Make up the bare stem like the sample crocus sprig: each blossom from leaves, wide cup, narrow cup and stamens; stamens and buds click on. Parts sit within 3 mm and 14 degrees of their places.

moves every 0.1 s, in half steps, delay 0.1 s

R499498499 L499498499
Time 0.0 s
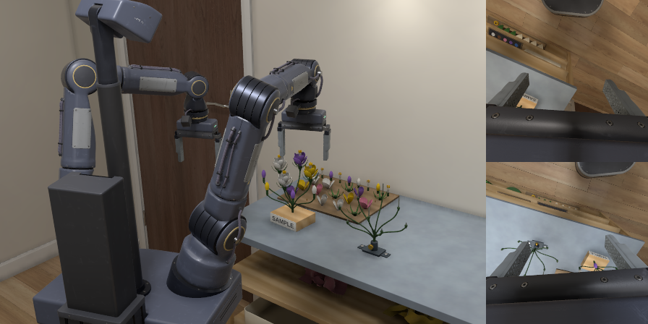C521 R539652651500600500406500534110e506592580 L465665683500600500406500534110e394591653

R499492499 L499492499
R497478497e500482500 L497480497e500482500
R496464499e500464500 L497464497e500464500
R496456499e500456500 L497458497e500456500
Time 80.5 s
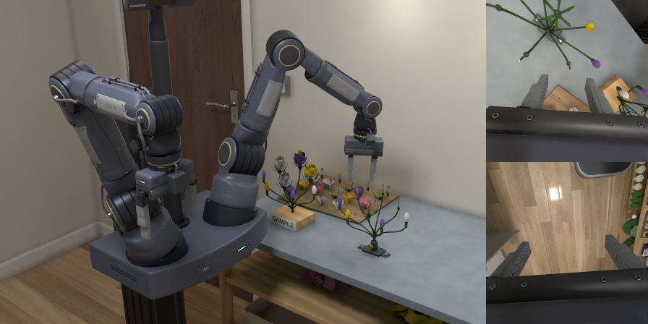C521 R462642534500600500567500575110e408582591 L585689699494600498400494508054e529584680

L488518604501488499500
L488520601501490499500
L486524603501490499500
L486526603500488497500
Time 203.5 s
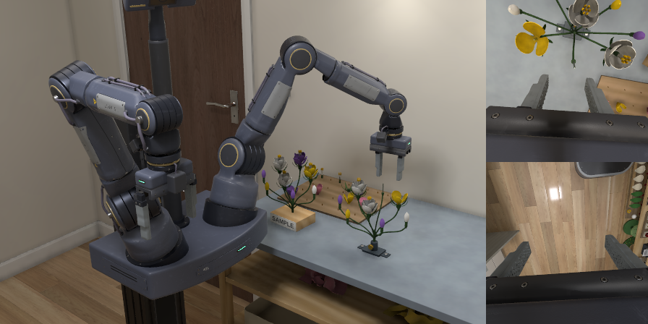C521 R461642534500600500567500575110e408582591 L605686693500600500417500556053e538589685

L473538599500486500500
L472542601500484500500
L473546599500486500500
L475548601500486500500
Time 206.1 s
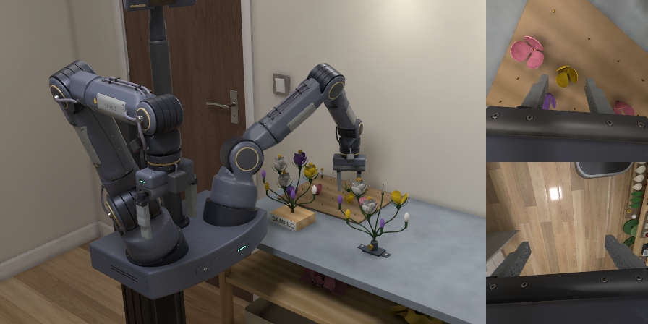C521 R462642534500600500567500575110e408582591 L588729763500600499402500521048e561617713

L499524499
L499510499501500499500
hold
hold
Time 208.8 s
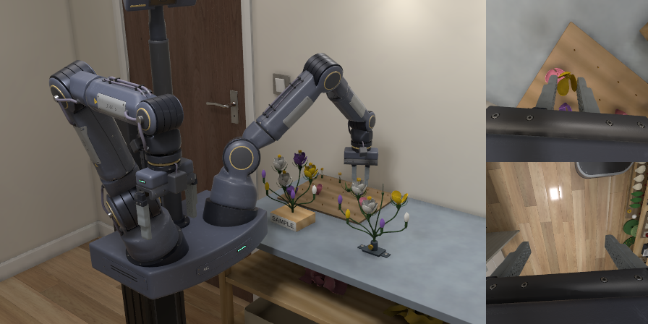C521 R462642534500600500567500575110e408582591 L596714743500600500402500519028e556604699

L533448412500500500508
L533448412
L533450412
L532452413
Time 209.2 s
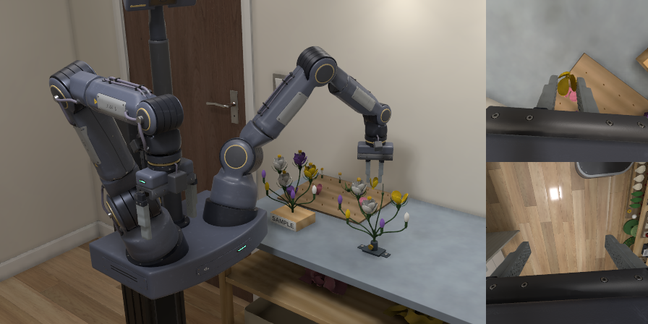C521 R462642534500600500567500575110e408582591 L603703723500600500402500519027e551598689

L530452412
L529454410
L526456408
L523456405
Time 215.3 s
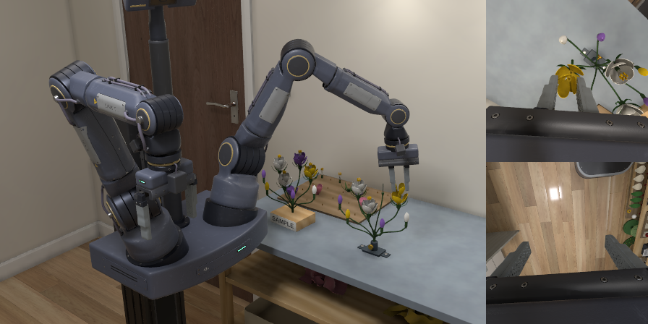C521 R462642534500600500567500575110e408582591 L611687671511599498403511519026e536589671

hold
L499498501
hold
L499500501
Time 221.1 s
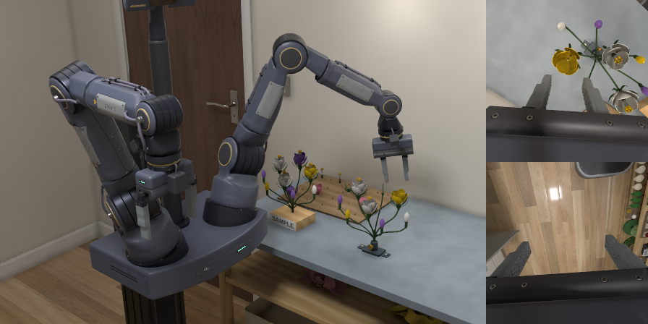C521 R461642534500600500567500575110e408582591 L609681679515599498403515519045e532586677

L472508606503500503500
L471516605503500503500
L471520602503500503500
L469522604504500501500
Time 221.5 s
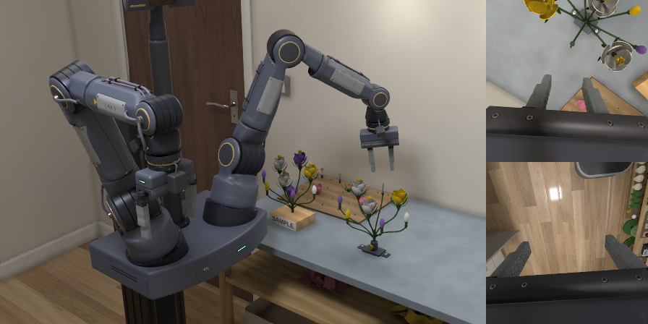C521 R462642534500600500567500575110e408582591 L603684701513599500403513519045e529584687

L471526605506500502500
L471526602504500504500
L471530605
L472530601503500503500
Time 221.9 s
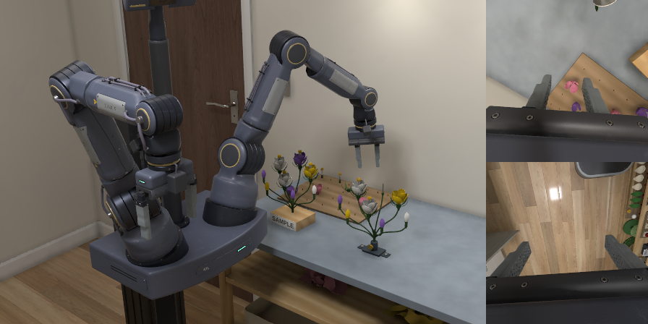C521 R462642534500600500567500575110e408582591 L596690724511599503403510520045e532586692

L472532601506500502500
L473532599
L472534604503500503500
L474534602503500503500
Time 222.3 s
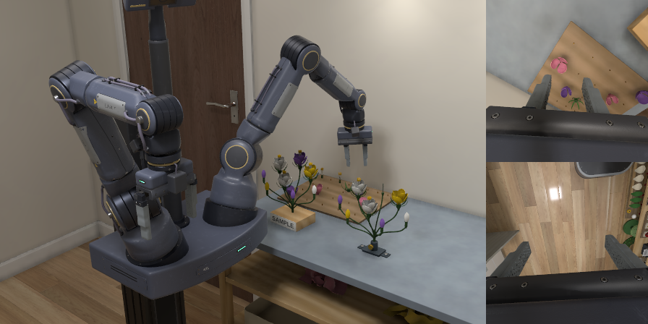C521 R462642534500600500567500575110e408582591 L591697746509599505402508520045e540591697

L475536601504498501500
L476538602506498502500
L478536601
L481538600504500501500
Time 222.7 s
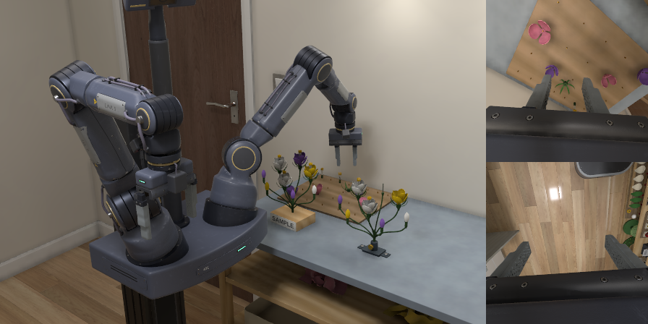C521 R462642534500600500567500575110e408582591 L586705769507599508402505520045e550601706

L483540603504500501500
L488542601503500503500
L493540598504500501500
L499542601506500502500
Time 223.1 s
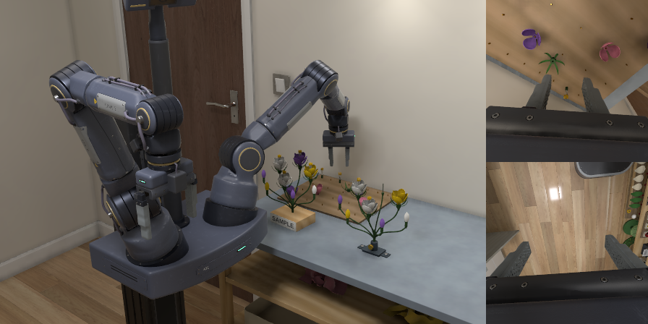C521 R462642534500600500567500575110e408582591 L583715791505599510402503520045e556615720

L511542590506500502500
L523540577
L523534550503500500500
L514528523
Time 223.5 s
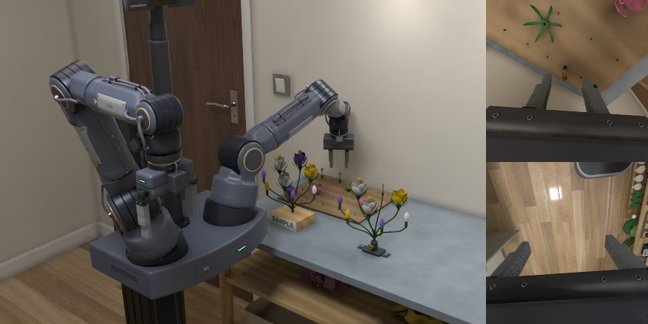C521 R462642534500600500567500575110e408582591 L586724809503599512402501520045e558633733

L506516505
L501504499
hold
hold
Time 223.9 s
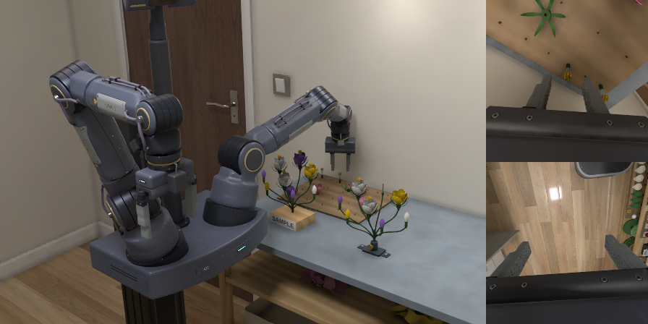C521 R462642534500600500567500575110e408582591 L587727811503599513402501520045e558639736

hold
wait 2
L497496497
hold
hold
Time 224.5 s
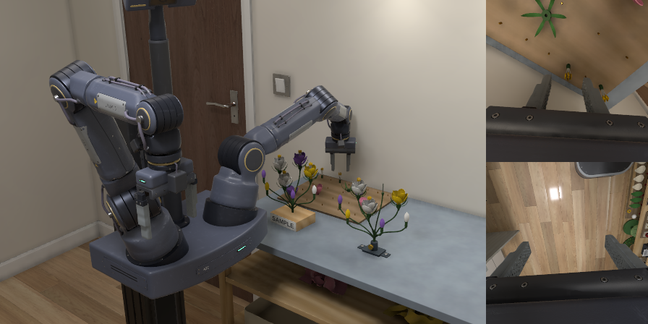C521 R462642534500600500567500575110e408582591 L587727811503599513402501520045e558639736

L497510500500498500475
L497522500
L497524500
L499516499
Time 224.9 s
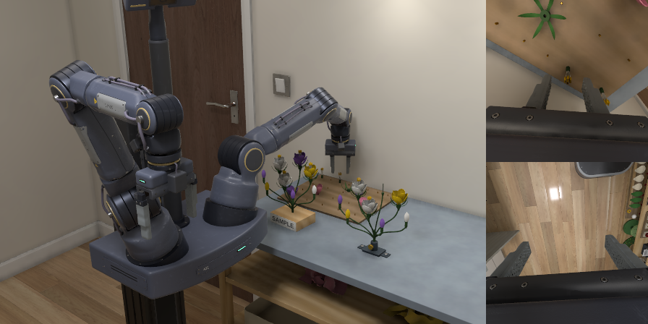C521 R462642534500600500567500575110e408582591 L587731811503599513402500519045e559641736

L499506499
hold
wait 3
L497498500500500500493
hold
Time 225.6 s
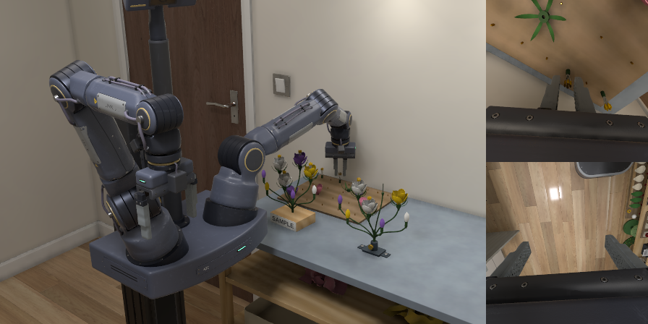C521 R462642534500600500567500575110e408582591 L587732811503599513402501519020e559642737

hold
L499498499500500500495
hold
L499498499500500500496
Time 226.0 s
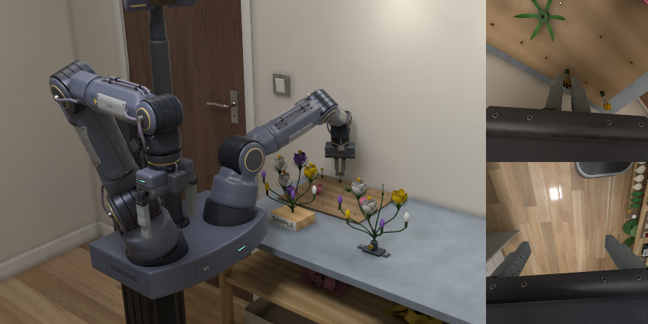C521 R462642534500600500567500575110e408582591 L587732811503599513402500519011e559642737

L499490499
L499476499
L500464482
L507458450
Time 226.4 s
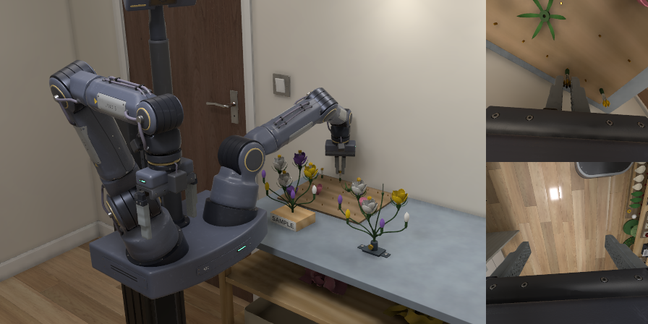C521 R462642534500600500567500575110e408582591 L587729810503599513402500519011e559641736

L511456424e519434434
L513452407
L513452401
L514452397
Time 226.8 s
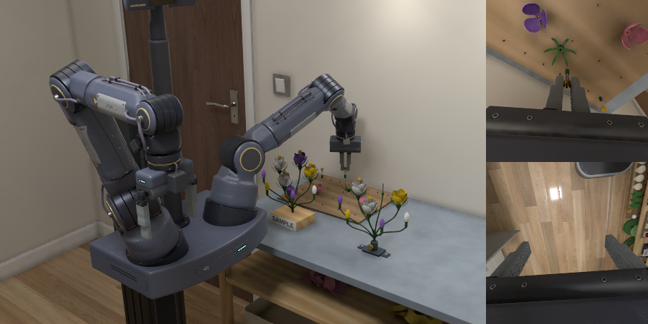C521 R462642534500600500567500575110e408582591 L590720793503599513402501519011e562627724

L514454400
L515454399
L514456403
L514456400
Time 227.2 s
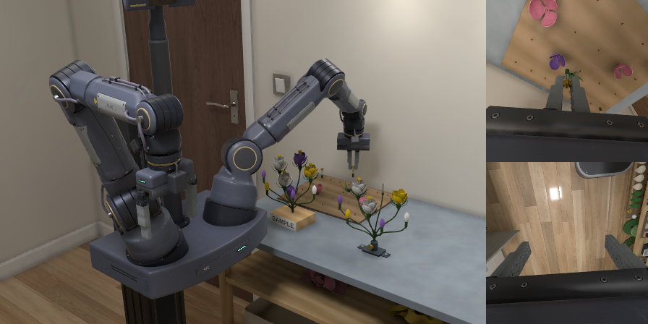C521 R462642534500600500567500575110e408582591 L594710771503599513402501519011e559612708

L514456400
L514456400
L514458400
L515458399
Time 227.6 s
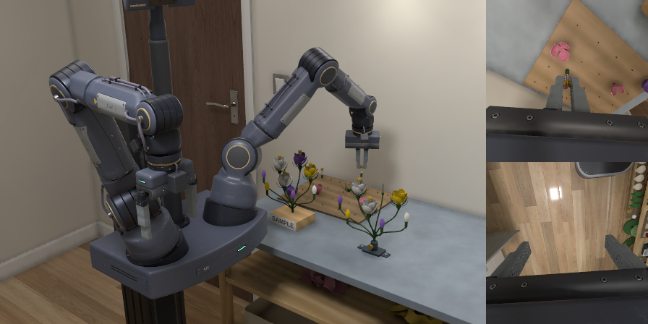C521 R462642534500600500567500575110e408582591 L597700749503599513402501519011e553600694

L515458401e467472447
L515460399
L517460397500502500500
L514460400
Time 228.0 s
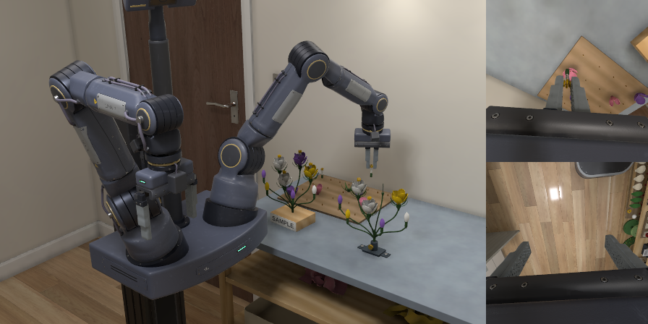C521 R462642534500600500567500575110e408582591 L601692726503599513402500519011e545593682

L515462399
L515464399
L515466399
L517466397
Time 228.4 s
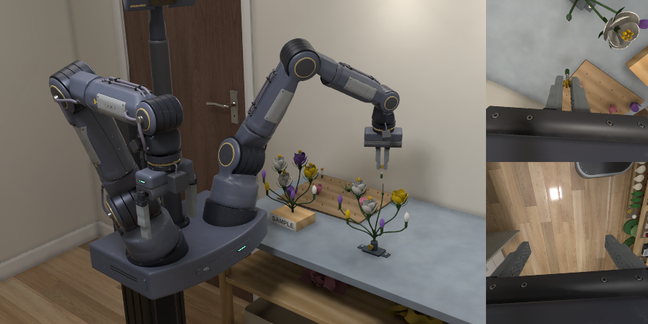C521 R462642534500600500567500575110e408582591 L605684704503599513402500519011e538590673

L515470399
L515474396
L514486403
L512504417
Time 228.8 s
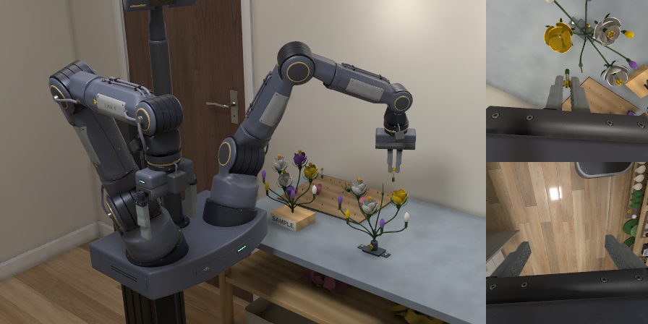C521 R461642534500600500567500575110e408582591 L608678681503599514402500520011e535590664

L509520444
L503530479
L499526499
hold
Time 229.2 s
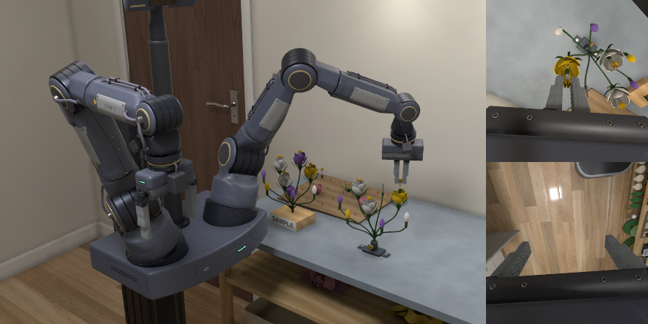C521 R462642534500600500567500575110e407582591 L610682671503599514402500519011e536593657

L499500501
hold
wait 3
L499498504
hold
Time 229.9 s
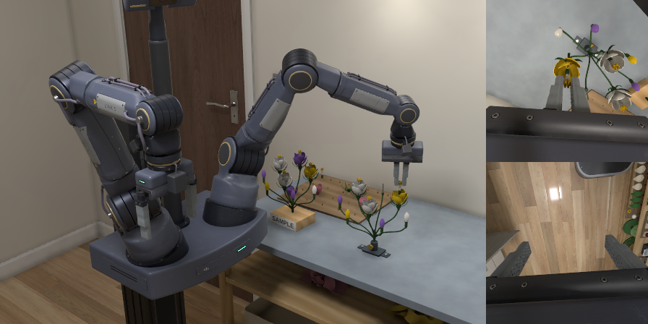C521 R461642534500600500567500575110e407582591 L610683671503599513402500520011e537593657

hold
L499500501
hold
L499500501500502500500
L499500501500510500500
L497502503500520500500
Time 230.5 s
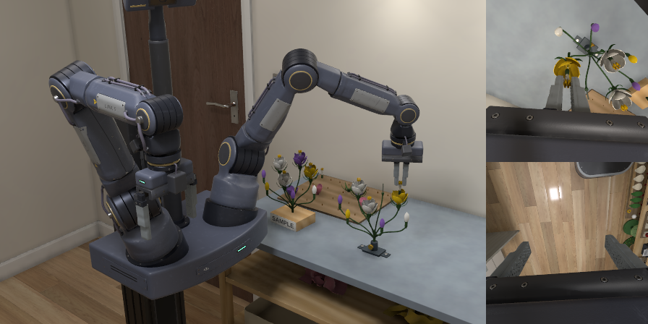C521 R462642534500600500567500575110e408582591 L610683671503599513402500520011e537593657

L497502503500524500500
L499502501500524500500
L499502501500526500500
L499502501500526500500
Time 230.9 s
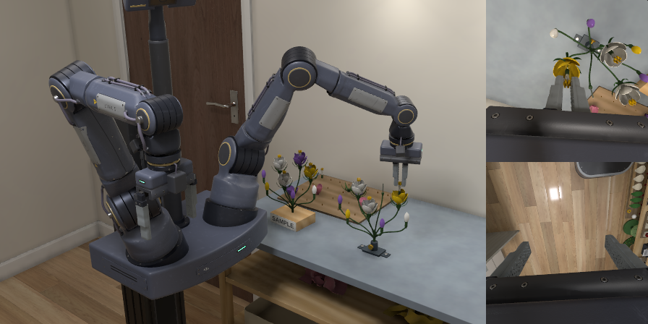C521 R461642534500600500567500575110e407582591 L610684671505599513407500536011e536592659

L499502501500524500500e498496506
L499502501500524500500
L497502500500524500500
L497502503500524500500
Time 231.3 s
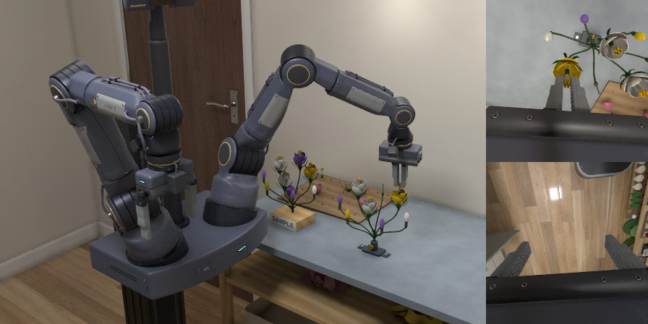C521 R462642534500600500567500575110e408582591 L610685671507599512415500553011e536591661

L499502501
L499504501500504500500
L499508501
L497512500
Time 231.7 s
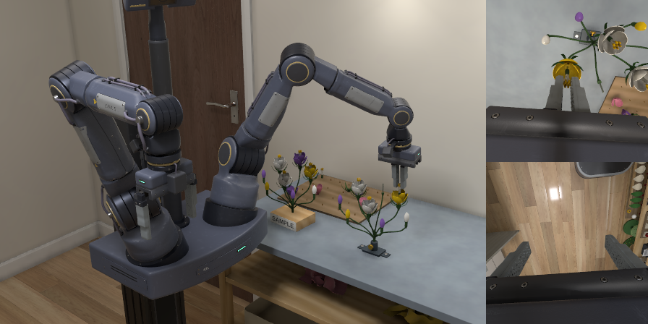C521 R461642534500600500567500575110e408582591 L610685671509599511422500562011e536591663

L499516501
L499516501
L499514501
L499512501
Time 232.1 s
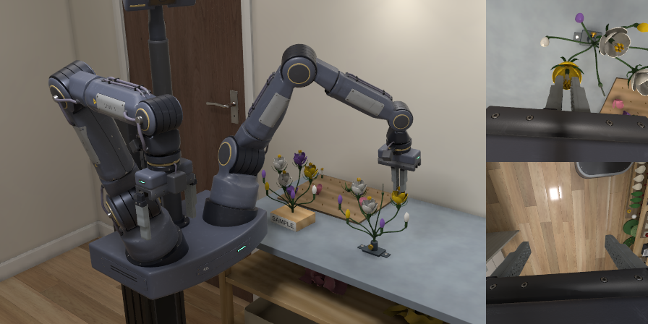C521 R461642534500600500567500575110e408582591 L610688671509599511422500562011e537591662

L499504501
L499498501
hold
hold
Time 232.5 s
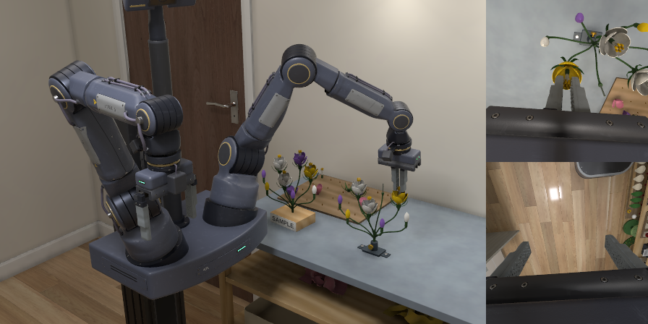C521 R462642534500600500567500575110e408582591 L610688671509599511422500562011e537591662

hold
hold
L499496501
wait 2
L499496501499500499540
L499496501499500499540
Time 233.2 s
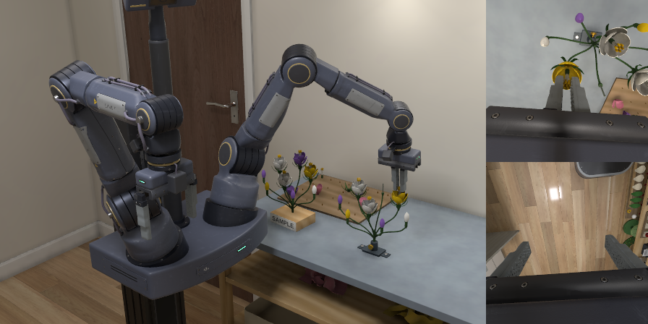C521 R462642534500600500567500575110e407582591 L610688671509599511422500562011e537591662

L499496501500500500540
L499496501500500500538
hold
hold
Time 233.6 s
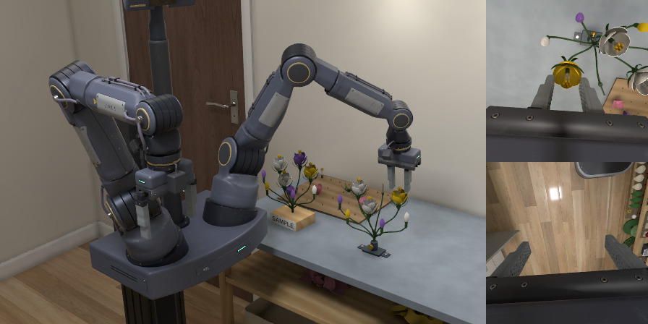C521 R461642534500600500567500575110e407582591 L610687671509599510422501562043e537591663

hold
hold
L499490501
L499476501
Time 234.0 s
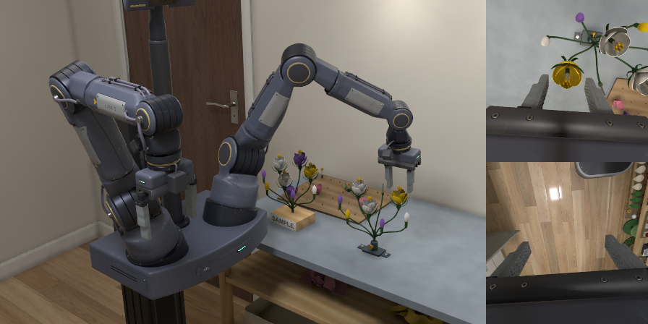C521 R461642534500600500567500575110e408582591 L610687671509599510422501562053e536591663

L507478519
L526494549499500501500
L532512579497500503500
L519524597
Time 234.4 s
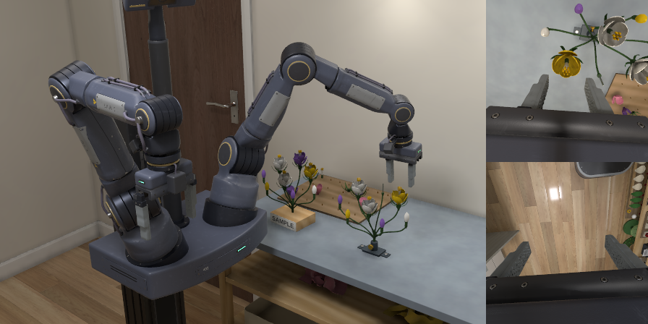C521 R461642534500600500567500575110e408582591 L613684676508599510422500562053e538591666

L503526605497500500500
L491528604496502502500
L485530607
L482532604499500501500
